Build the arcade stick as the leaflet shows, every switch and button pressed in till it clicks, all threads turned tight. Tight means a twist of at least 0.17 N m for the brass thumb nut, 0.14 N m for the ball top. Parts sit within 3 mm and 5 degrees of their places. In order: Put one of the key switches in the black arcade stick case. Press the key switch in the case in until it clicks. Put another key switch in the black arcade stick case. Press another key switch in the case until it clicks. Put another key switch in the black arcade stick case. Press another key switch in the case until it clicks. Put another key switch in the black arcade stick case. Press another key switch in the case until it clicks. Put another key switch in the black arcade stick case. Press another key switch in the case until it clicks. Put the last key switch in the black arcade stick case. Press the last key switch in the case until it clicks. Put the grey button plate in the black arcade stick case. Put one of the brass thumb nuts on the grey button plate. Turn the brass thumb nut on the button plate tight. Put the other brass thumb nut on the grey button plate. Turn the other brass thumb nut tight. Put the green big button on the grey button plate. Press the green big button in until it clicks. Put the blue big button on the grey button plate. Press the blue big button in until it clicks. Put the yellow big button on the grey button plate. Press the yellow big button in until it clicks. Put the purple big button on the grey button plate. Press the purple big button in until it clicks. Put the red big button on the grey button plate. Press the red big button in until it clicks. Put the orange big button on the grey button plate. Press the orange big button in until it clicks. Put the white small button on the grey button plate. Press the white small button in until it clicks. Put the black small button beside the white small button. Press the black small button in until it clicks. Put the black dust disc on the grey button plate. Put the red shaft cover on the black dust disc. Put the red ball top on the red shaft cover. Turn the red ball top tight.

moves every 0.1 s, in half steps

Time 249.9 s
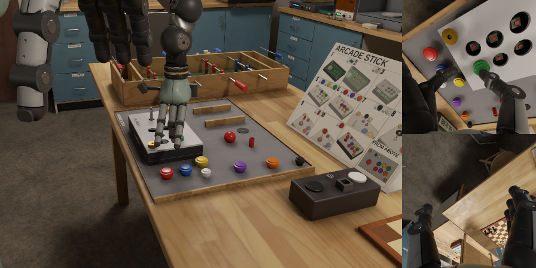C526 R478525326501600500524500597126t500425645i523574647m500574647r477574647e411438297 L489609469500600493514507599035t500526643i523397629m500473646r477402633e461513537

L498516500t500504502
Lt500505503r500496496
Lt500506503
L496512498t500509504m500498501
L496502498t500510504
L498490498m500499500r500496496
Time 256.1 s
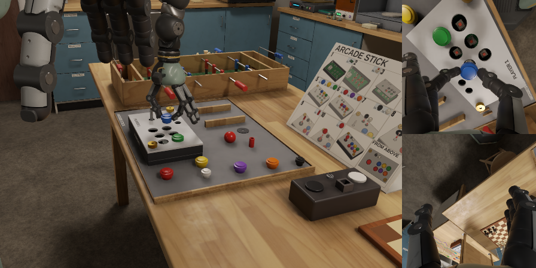C526 R479525327501600499524500597126t500425645i523574647m500574647r477574647e411438297 L481605492497599490405500532027t500523645i523411640m500479646r477419644e445498551

hold
L496510500
L494520500
L496520500
L498514502500498500500
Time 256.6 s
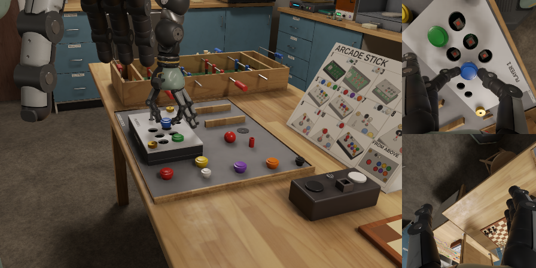C526 R479525327501600499524500597126t500425645i523574647m500574647r477574647e411438297 L481609492497599490405500532027t500523645i523411640m500479646r477419644e446499550

L498510502
L498510502
L498508502
L498506500
L498504498
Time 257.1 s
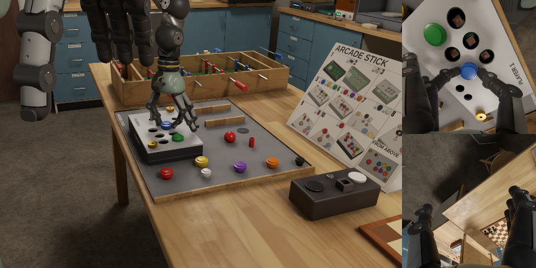C526 R479525327501600499524500597126t500425645i523574647m500574647r477574647e411438297 L481612493496599490405500532027t500523645i523411640m500479646r477419644e446500550

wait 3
Lt500493498m500510497
L498500500t500499500m500501500
Lt500501500m500499500
hold
Lt500502500
Lt500502500m500500499
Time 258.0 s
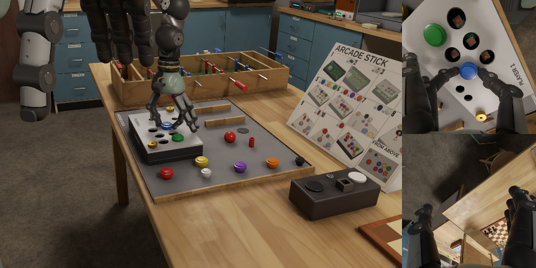C526 R479525327501600499524500597126t500425645i523574647m500574647r477574647e411438297 L481612493497599490405500532030t500524645i523411640m500476646r477419644e447500550

L498496500t500504500m500498500
L498492500t500504500m500497500
L498482500m500498500
L500476498500500498500i500494495r500489494
L508478495498500494500i500493495m500499500r500486492
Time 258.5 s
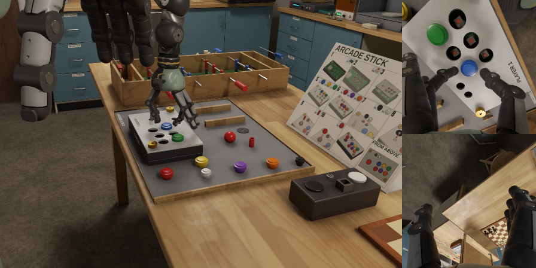C526 R479525327501600499524500597126t500425645i523574647m500574647r477574647e411438297 L481609493497599490405500532037t500528645i523410639m500474646r477417643e446499550

L519486491497500490500i500492494r500488492
L523492489495500488500i500491493r500494495
L523496491495500488500r500496497
L514504495r500488490
L502510498i500497497
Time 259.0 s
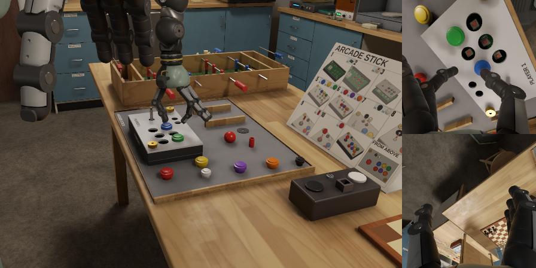C526 R479525327501600499524500597126t500425645i523574647m500574647r477574647e411438297 L487607491506599486406510531037t500529645i523399631m500473646r477405636e444498551

L496510498r500493494
L494512500r500497497
L494516500t500501501i500497497
L496518500r500498498
L498518500r500497497
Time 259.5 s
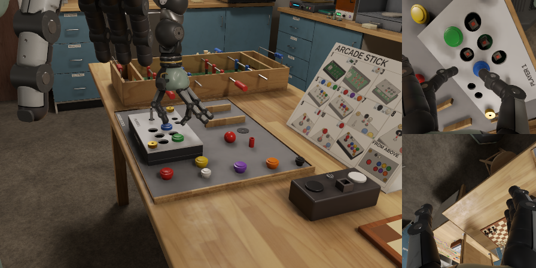C526 R478525326501600500524500597126t500425645i523574647m500574647r477574647e411438297 L486609491505599487406509532034t500526643i523400632m500473646r477400632e445499551

Lt500504503
Lt500505503
L498516500498500496500t500506504r500498498
hold
Lt500507504
